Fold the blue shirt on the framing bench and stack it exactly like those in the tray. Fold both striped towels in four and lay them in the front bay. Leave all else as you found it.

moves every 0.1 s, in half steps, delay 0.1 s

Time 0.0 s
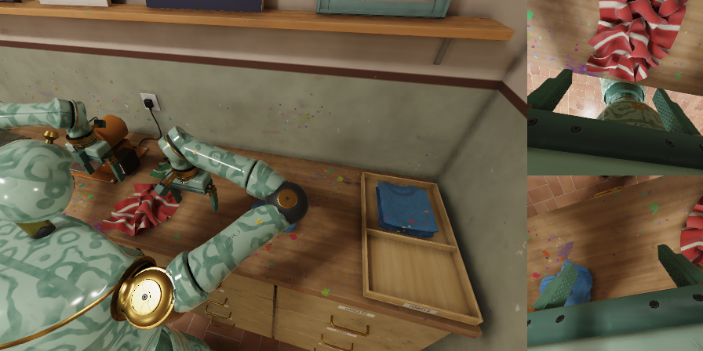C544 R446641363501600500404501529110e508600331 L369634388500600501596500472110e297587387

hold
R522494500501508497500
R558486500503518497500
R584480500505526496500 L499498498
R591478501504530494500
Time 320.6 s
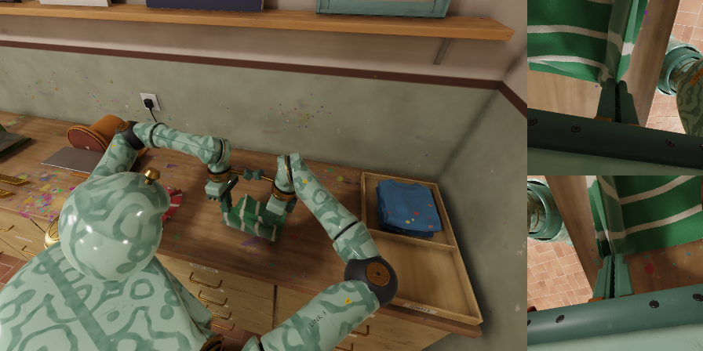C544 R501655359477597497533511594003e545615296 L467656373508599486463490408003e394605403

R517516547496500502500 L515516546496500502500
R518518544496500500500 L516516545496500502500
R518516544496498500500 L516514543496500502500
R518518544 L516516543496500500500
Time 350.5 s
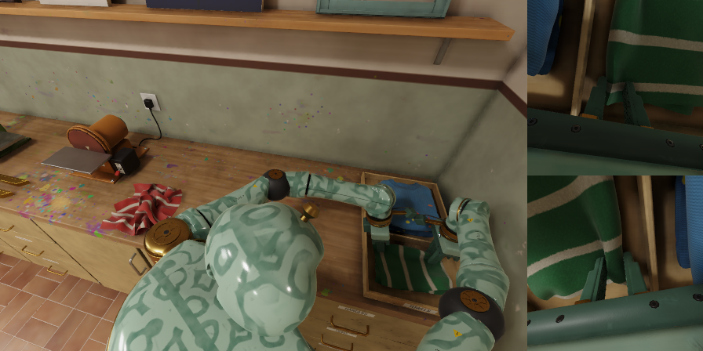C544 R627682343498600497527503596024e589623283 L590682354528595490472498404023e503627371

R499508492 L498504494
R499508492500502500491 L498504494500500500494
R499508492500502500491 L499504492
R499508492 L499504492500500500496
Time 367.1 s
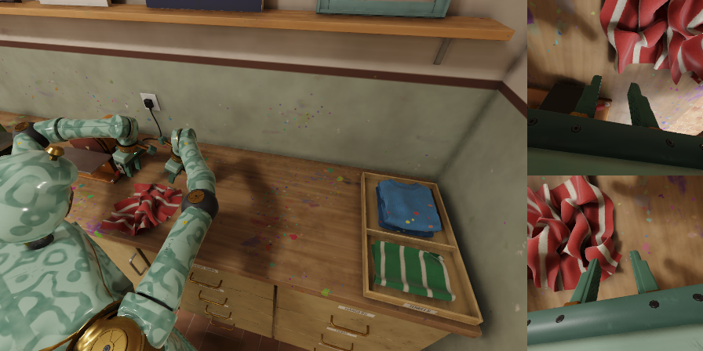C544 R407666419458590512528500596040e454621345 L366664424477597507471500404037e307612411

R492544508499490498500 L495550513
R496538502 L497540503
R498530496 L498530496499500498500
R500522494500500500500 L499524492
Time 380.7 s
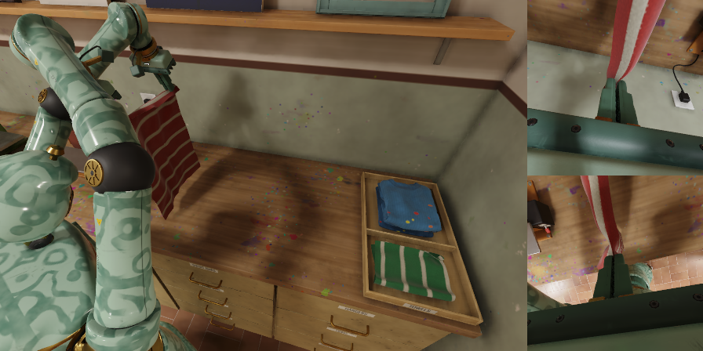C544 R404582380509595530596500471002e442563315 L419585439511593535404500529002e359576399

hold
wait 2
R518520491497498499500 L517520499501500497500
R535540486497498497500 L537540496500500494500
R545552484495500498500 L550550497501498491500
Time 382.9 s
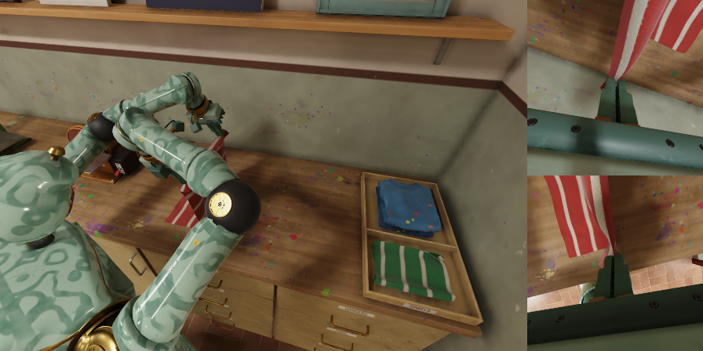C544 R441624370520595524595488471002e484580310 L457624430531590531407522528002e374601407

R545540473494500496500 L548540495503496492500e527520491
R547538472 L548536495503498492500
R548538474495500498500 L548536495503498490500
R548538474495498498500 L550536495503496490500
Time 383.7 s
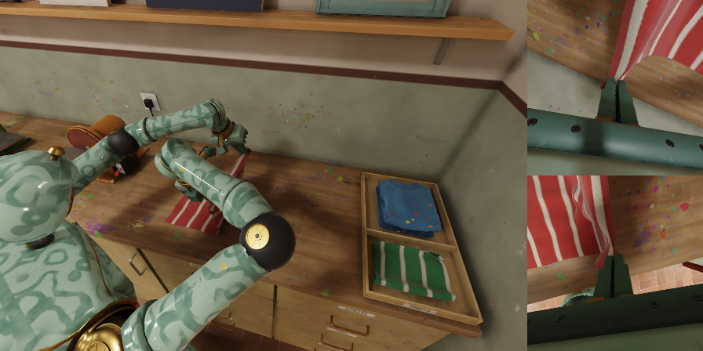C544 R461639364524595522594483471002e498590300 L478640424538587530409531527002e387610401

R546538475495500498500 L549536497503498490500
R545538473495498498500 L548534495503498490500
R543536474495498498500 L546532496503496492500
R526524479 L530520500504496494500
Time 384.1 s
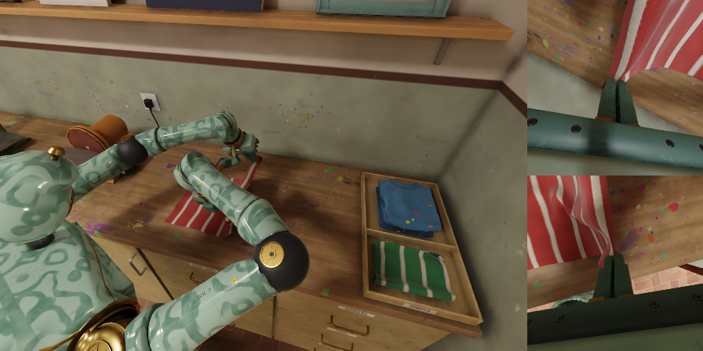C544 R472647361526594521594481471002e503594294 L488647421543586529411536527002e395615396

R507510484497500499500
R495502489
hold
hold
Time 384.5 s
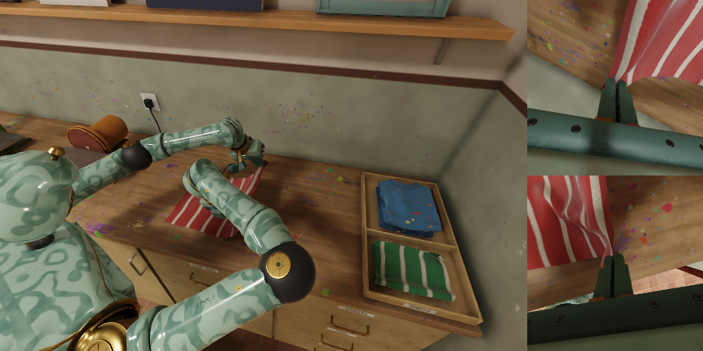C544 R476650359527594521594479471002e505596291 L492650420544585529411537527002e398617393

hold
hold
hold
hold
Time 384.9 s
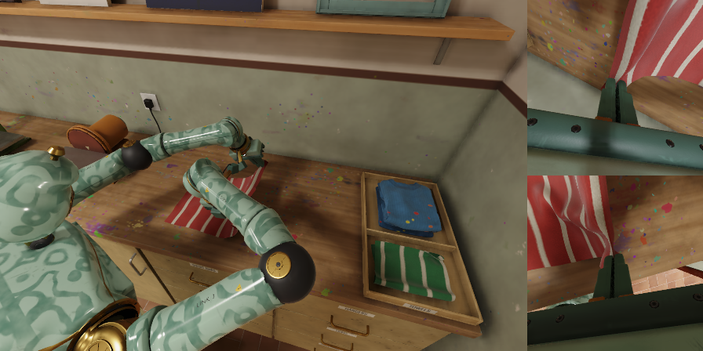C544 R476650359527594521594479471002e505596291 L492650420544585529411537527002e398617393

hold
hold
hold
hold
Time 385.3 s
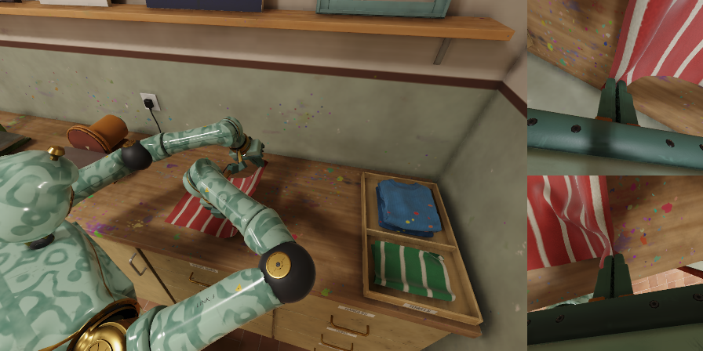C544 R476650359527594521594479471002e505596291 L492650420544585529411537527002e398617393

hold
hold
hold
R475490502497500503500 L475488519504496500500
R453476513498500505500 L454476525505496502500
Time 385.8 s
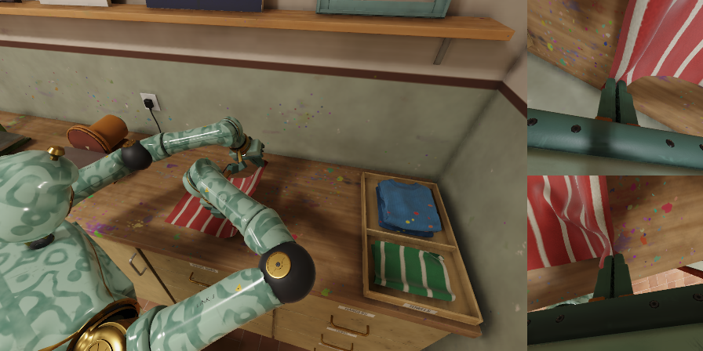C544 R476650359527594521594480471002e505596291 L492650420544585529411537527002e398617393

R439468521498498505500 L441468531504496505500
R439470521498498505500 L440470527502498506500e454476536
R439478519499498507500 L438478528505498507500
R432486519501500508500 L435486531505498507500
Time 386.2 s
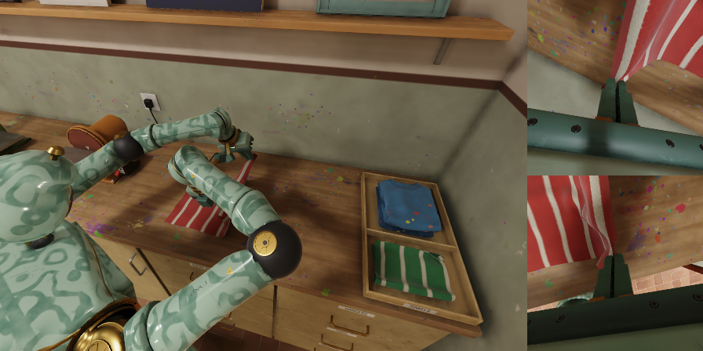C544 R465643365524595521594483471002e500593299 L481644424541586531410533527002e389614400

R429492521501500508500 L431492533504498509500
R429496521501498508500 L431492533504498509500
R429504521501498508500 L430500531504498509500
R430514520501498508500 L432510530503498507500
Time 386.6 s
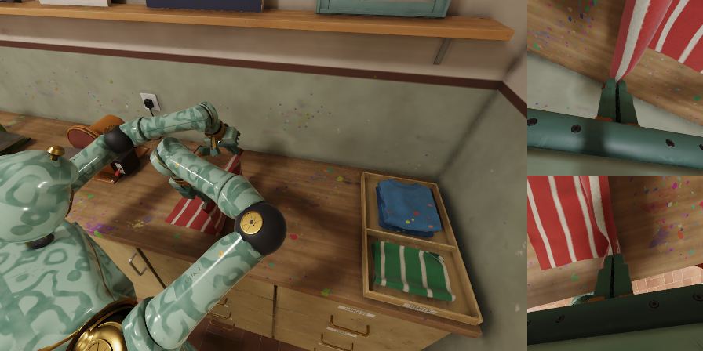C544 R451642370519596522595488471002e495591308 L467642429536587533408527528002e379612407

R430518520500498506500 L431518533503498507500
R432520519499498507500 L433520532504498509500
R434526518499498509500 L437526530504498509500
R438534517501498508500 L440534529506498508500
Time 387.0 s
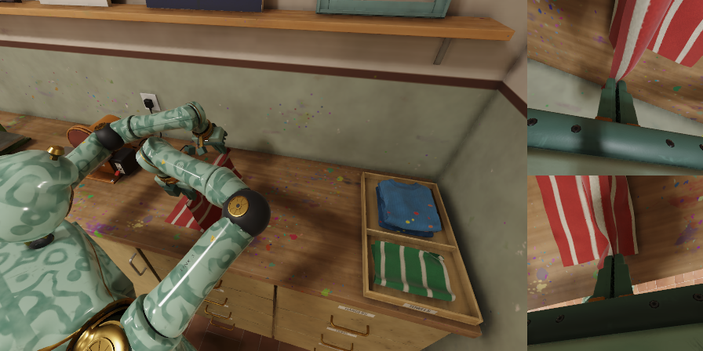C544 R440645375516596523595491471002e488593318 L456645434531589534407522528002e368613413

R440542516501498508500 L440540529506498508500
R441542515501500508500 L442542528504498509500
R446544511501500508500 L450544525503498507500
R456548507501498508500 L459548521505498507500
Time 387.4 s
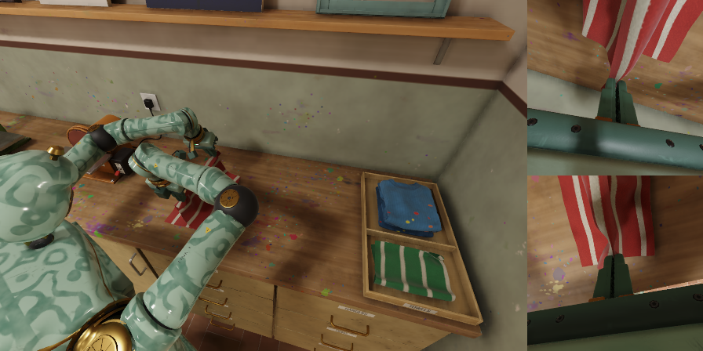C544 R427654380511596525595497470002e482599326 L443654440525590535405515528002e359617417

R462550507 L463550520505498507500
R464550506500498506500 L465550519504498505500
R466550506500498506500 L469550519504498505500
R473550502 L475550517
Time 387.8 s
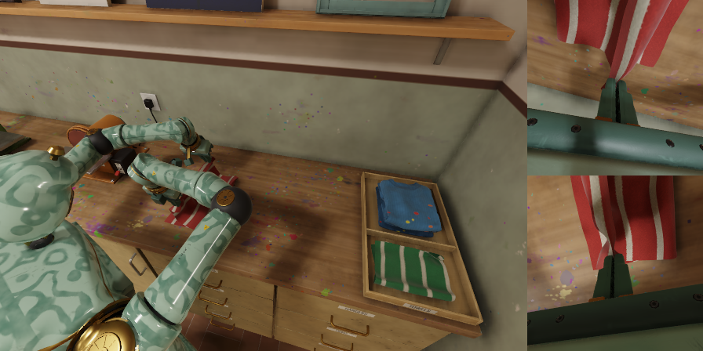C544 R420664384507596526596501471002e478606332 L436664443521591537405510528002e353622418

R478552498498498505500 L481550512503500503500
R478548498 L481548512503500503500
R483532496500498504500 L487530510503498503500
hold
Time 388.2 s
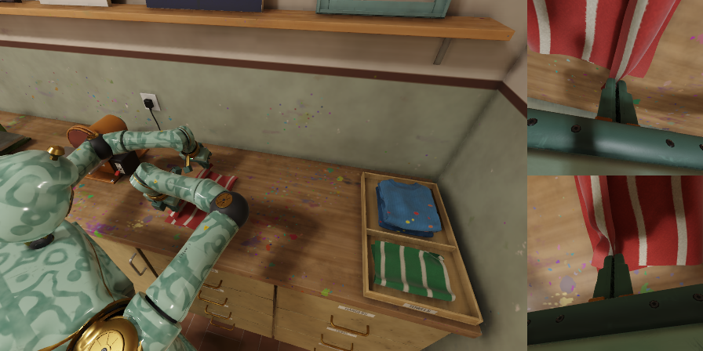C544 R416673386505596526596503471002e476613335 L432674444518591537405507529002e350627419

hold
hold
hold
hold
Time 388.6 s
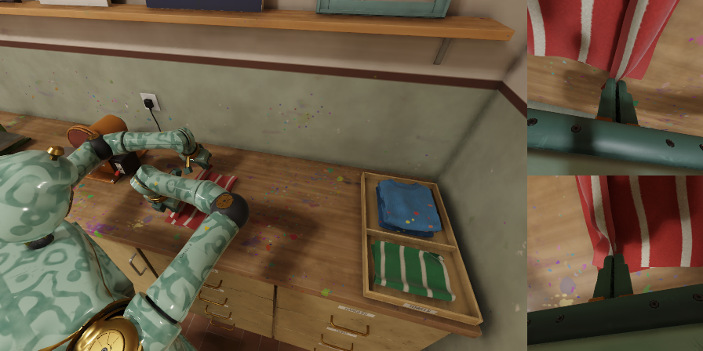C544 R416674386504596527596504471002e476614335 L432675445518591537404507529002e350628419

hold
R514482486497500499500 L514480498503498497500e510484498
R529462482497500497500 L530460490502498495500
R538452478497498497500 L540448486502498495500
R538452478496498495500 L540450486502500495500
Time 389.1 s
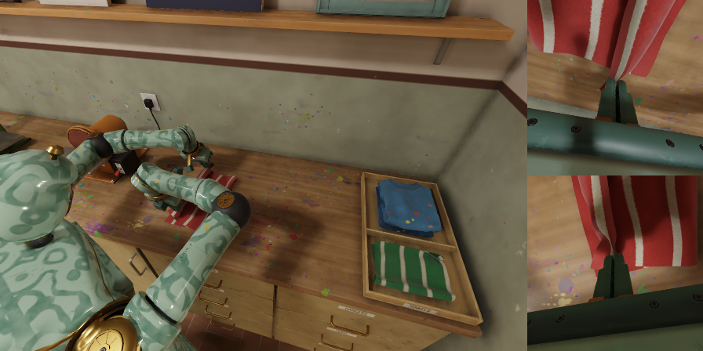C544 R418672385506596527596503471002e478611334 L434672444519591537404508529002e353625418

R541454479 L542452487501500493500
R543454478496500495500 L543452484499498492500
R544456475496498495500 L545454484499498492500
R544456475496498495500 L543454484500498494500
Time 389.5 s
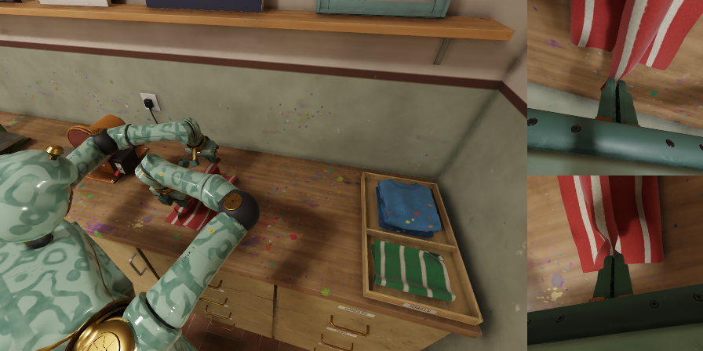C544 R428661382509596525596499471002e483604328 L443662440522590536405512528002e360620417

R545456477e529478464 L543454484501500493500
R545456477498500494500e525478466 L545454484501500491500
R550462475497498493500 L553458481500498489500
R556466473497498493500 L558464478498498490500
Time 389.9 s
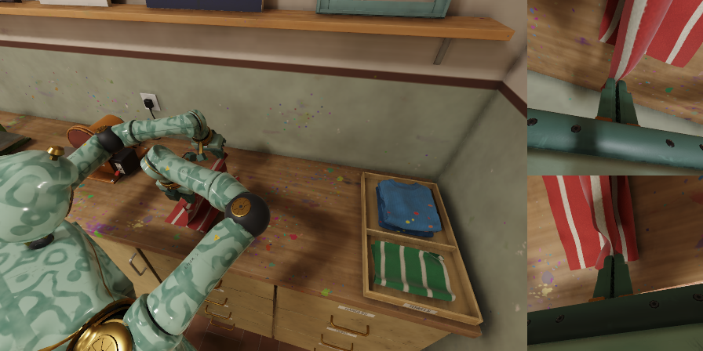C544 R437652378512596524596496471002e488599321 L453653437526590535406516529002e368616414

R561472470495500493500 L562470477498498490500
R563476470495500493500 L563474479500498489500
R563490470498498494500 L564488478500498489500
R566508471498498494500 L566504477498500490500
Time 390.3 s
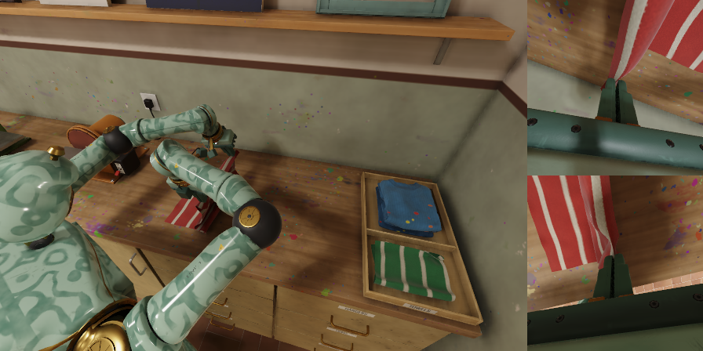C544 R448646374516596523595491471002e493595312 L464647433531589534406522528002e378614408

R570518469498500494500 L568516476498500490500
R558518474 L559516480
R507506491 L507504497503498497500
R454496508498498501500 L457494516503498503500
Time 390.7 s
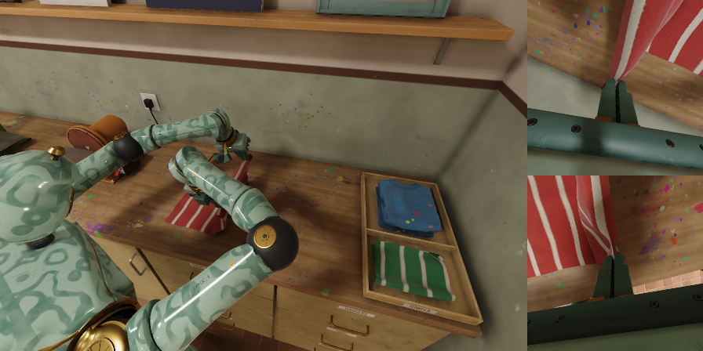C544 R463648368519596522595488471002e500596303 L479649427536588532408528528002e389616401

R431498517499498503500 L433496527502498506500e448492537
R440508516500498504500 L441506524502498506500e452492531
R453514511500498506500 L453512517503500507500e461500525
R451514512500498506500 L453514517503500507500
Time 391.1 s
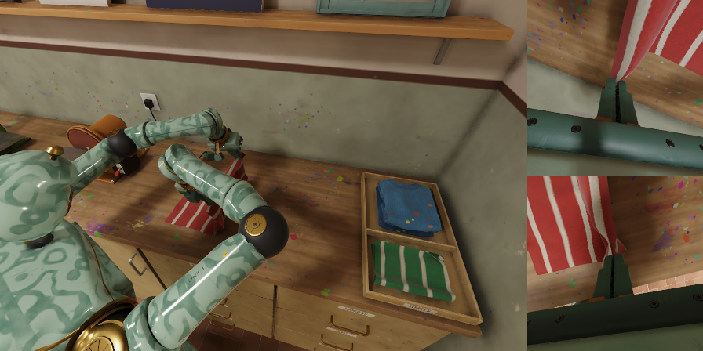C544 R453648372518596522595489471002e496596310 L469649431533588534407524528002e381615407

R443526515500500506500 L446526522503498507500
R440540516501500508500 L442538526502498506500
R440550516501498508500 L442548526502498506500
R441550515501498508500 L441550524503498507500
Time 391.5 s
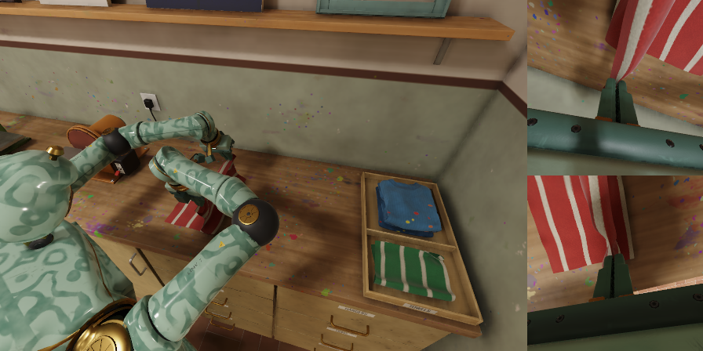C544 R443653375514596523595493471002e491599318 L459654434529589535406519528002e372617412

R440550516501498508500 L441548524503498507500
R441550514 L441548524503498507500
R441550514502498506500 L443550524503498507500
R441550514500500506500 L443552524503498507500
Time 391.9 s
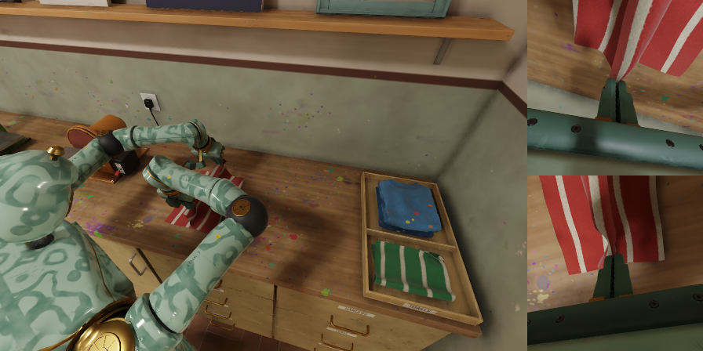C544 R432664380510596524596497471002e486606326 L448664439524590536405514528002e363622416

R439552514501500508500 L441550524503500507500
R441548514502498510500 L443548524505500507500
R459532506 L461530516504498505500
R481512497
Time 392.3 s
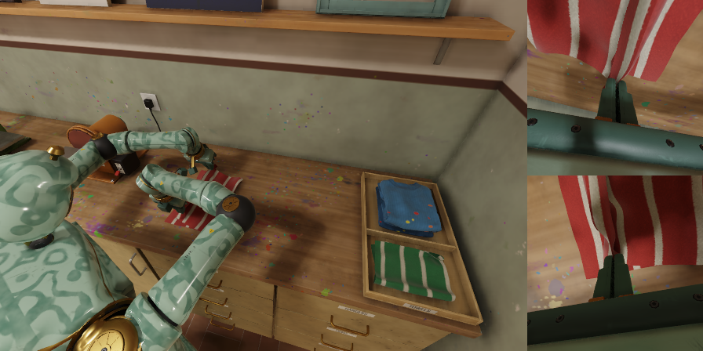C544 R422673384507596526596501470002e479614333 L438673442520591537405509529002e354627418

hold
hold
hold
R509482490 L510480498501500497500
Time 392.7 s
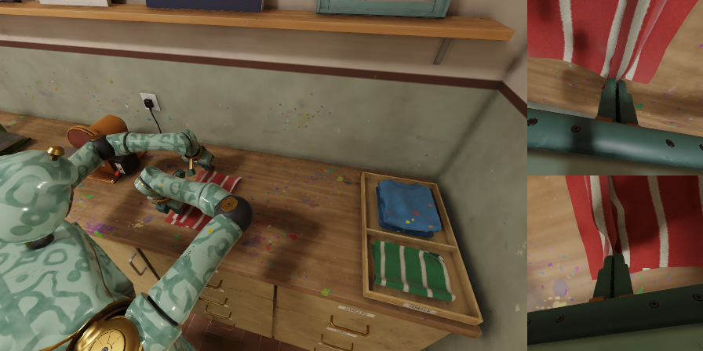C544 R419675385505596527596503471002e478616334 L434676443518591538404507529002e353628418

R524464484497498499500 L525462492500500496500
R530452479497498497500 L532450489500498496500
R532452478496500495500 L532450489502498495500
R533454480498500494500 L536450487501498493500
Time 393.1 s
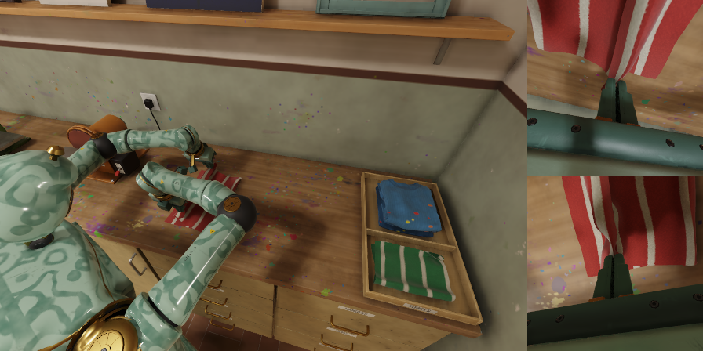C544 R423669383506596526596502471002e481612332 L439670442519591537405509529002e356625418

R537456480498498494500 L538454487499500492500
R541458479496498495500 L540454488499500492500
R541456479 L542456487500498494500
R541458479497500497500 L541456485501498493500
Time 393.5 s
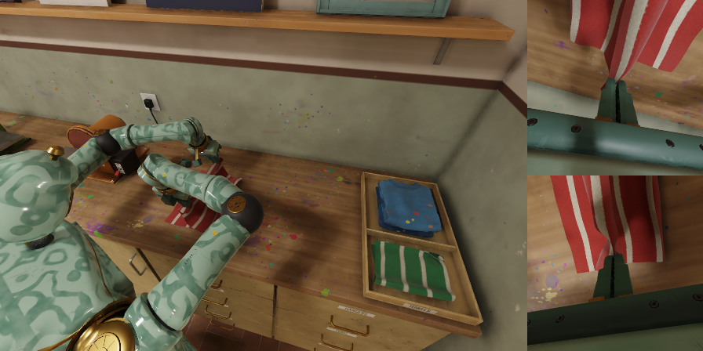C544 R431660380510596525596498471002e485604326 L446661439523590536405513529002e362621416

R543458478498500494500 L543456484501498491500
R550466475497498493500 L551464483499498492500
R560476471497498493500 L561474479499500492500
R567484468497498493500 L567480474501500491500
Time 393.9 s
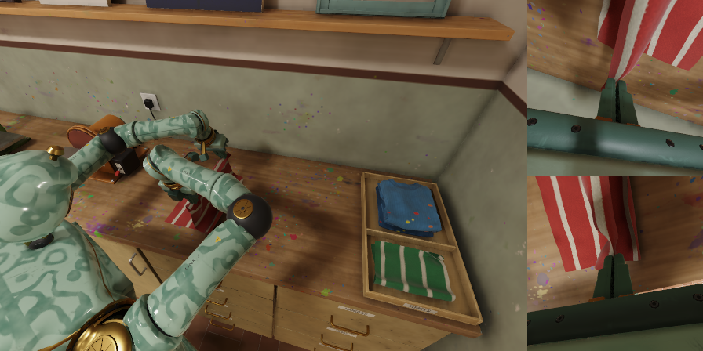C544 R440652377513596524596494471002e490599319 L456653436527590535406518528002e370617413

R560488471 L560486477501498491500e548490474
R516512487498500501500 L517508495501498497500e512498493
R467538505500500504500 L469536515503500503500
R440552518499498507500 L442552526503500507500
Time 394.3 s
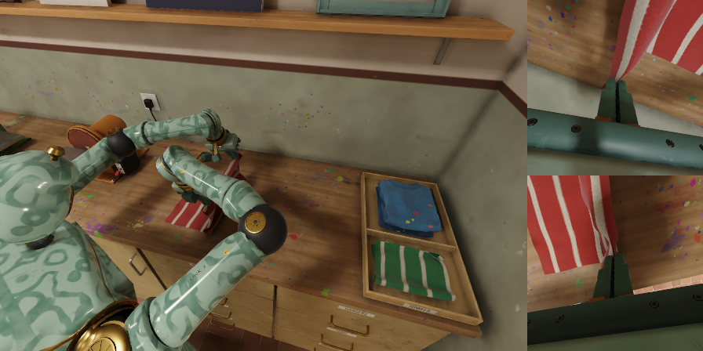C544 R451650373516596523595491471002e495598312 L467650432530589534406521528002e379615408

R435554520501498508500 L436554528504498509500
R439552514502500510500 L441550524504498509500
R440552512501498508500 L442550522503498507500
R439550514500498506500 L440550523502498506500
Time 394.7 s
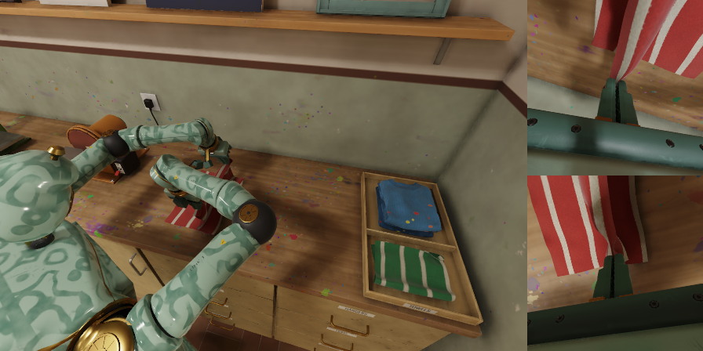C544 R439661378511596524596496471002e490605321 L455661436525590536405515529002e370620413

R441550514500498506500 L443550524502498506500
R446544511500498506500 L448542521502498506500
R451538507500498506500 L455536516504498505500
R455534506502500506500 L457532516504498505500
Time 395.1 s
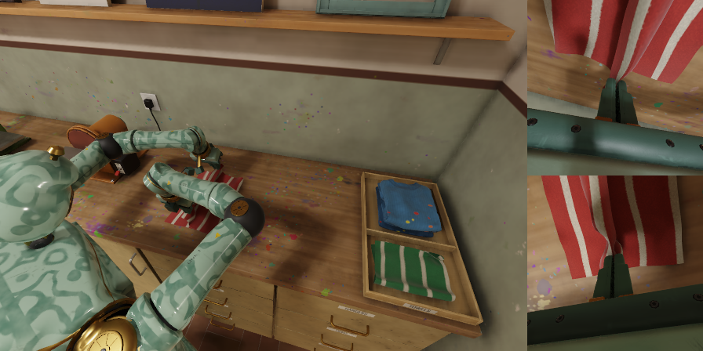C544 R428671382507597525596500471002e484612329 L444671440521591537405510529002e361625417

R457530505500500506500 L459532515
R470520501500498504500 L472520511502500504500
L488506507503500501500
hold
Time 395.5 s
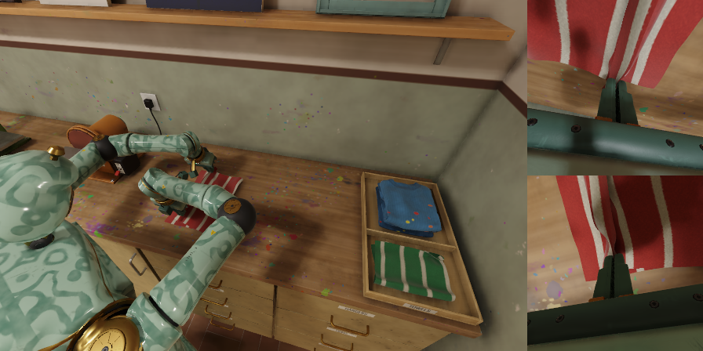C544 R421676384505596526596503471002e480616333 L437677442519591538404508528002e355628418

hold
hold
R484506498 L485506506
R472514501 L471512510
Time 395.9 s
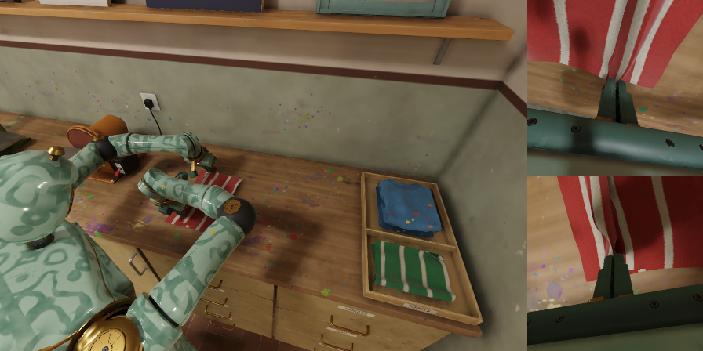C544 R421677384505596526596503471002e480617333 L436677443518591538405507529002e354628418

R462518503 L464518513
R464516502 L468516511
R476510499 L480508508
hold
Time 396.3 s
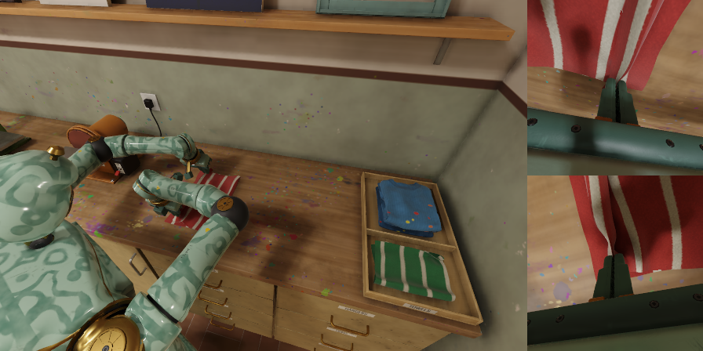C544 R415680386505596526596503471002e475618337 L431681444518591538405507529002e349630419

hold
hold
hold
R495502493498498501510 L497500503502498499510
R495502493498498501513 L497500503502498499512
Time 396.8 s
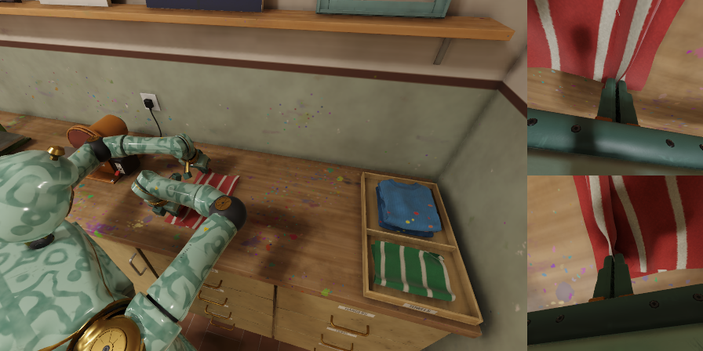C544 R414680386505596526596503471002e474619337 L430681445518591538405507529002e348630419

L496500502
R497500497501500502507 L497500499500500500508
L497500499
R494500500 L496500500
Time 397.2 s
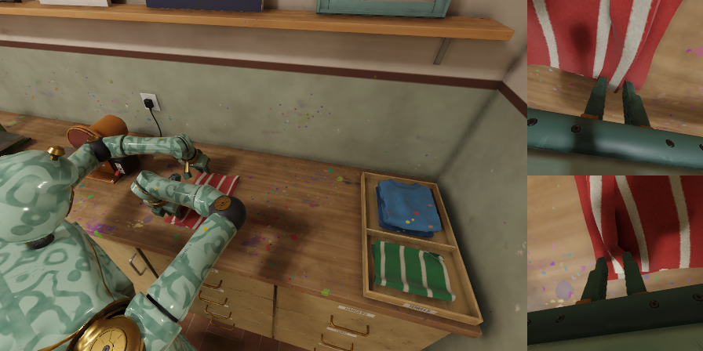C544 R413681386504597526596503471022e474619337 L429681445518591538404507528022e348630419

R486500502 L484498502
R474500506 L474498506
R469498508 L469498508
R469498508 L469500508
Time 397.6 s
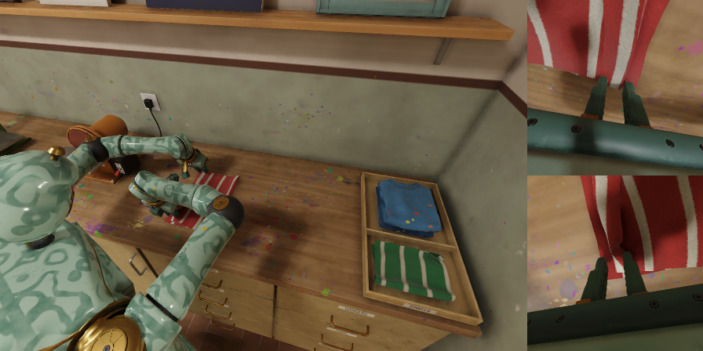C544 R411681386504596526596504471022e472620339 L427681446518591538404507528022e345631419

R471498508 L469498508
R470496506 L470496506
R468496507 L470496506
R468492507500500500504 L471492508500500500504
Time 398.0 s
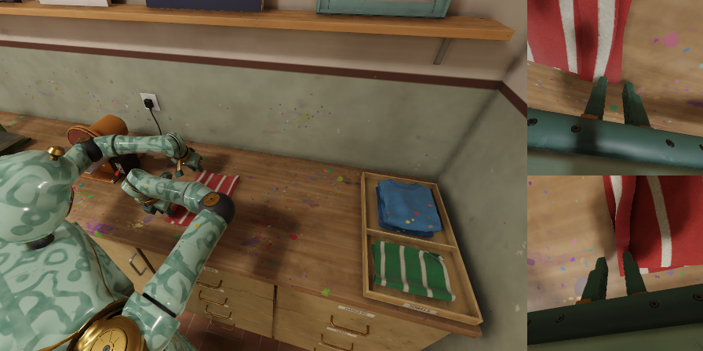C544 R404681388504597526596504471022e466620341 L420681448518591538404507528022e339631420

R474472504 L474472504
R477450501500500500506 L477450501500500500504
R478436498 L477436497
R480438498 L480438498e480464498
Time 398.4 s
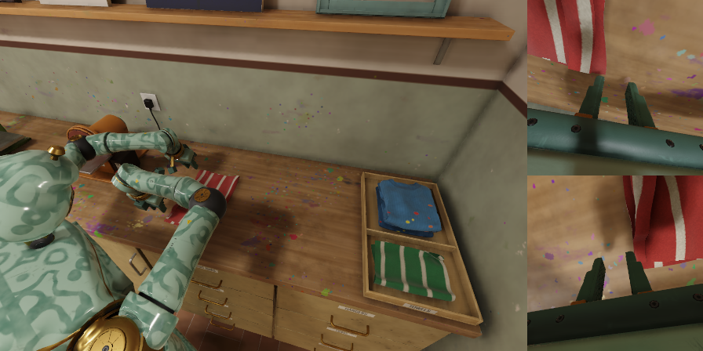C544 R399675389504597526596504471030e460616343 L415676449518591538404507529030e333628419

R488460498 L487460499
hold
hold
hold
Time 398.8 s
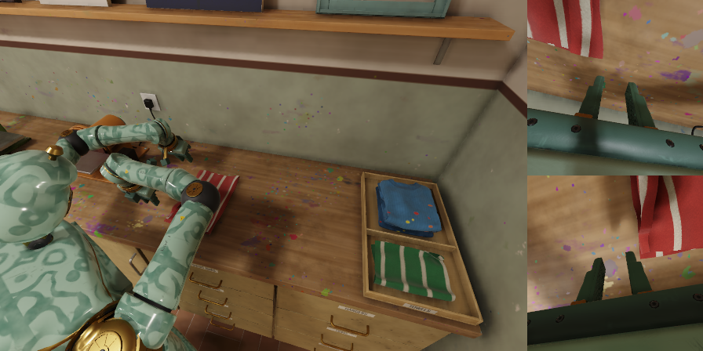C544 R396667389504597526596504471030e458611343 L412667449518591538404507528030e331623419

hold
hold
L501498497
hold
hold
